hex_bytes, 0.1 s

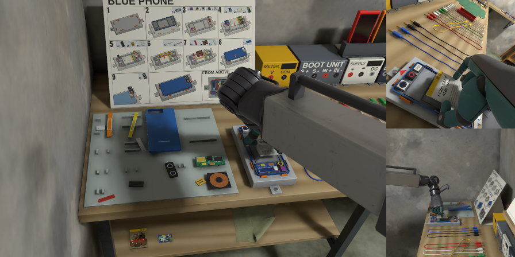R 202 540 584, -6 98 20, 99 3 16, 23, tips 15 18 107, 17 81 106, 7 32 70, -8 29 64, -17 31 56. Base. Camera 588, 4 65 76, 100 -6 0

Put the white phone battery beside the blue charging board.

7FD807804800800800E74800800800800800800800800800800800800800800800800800800
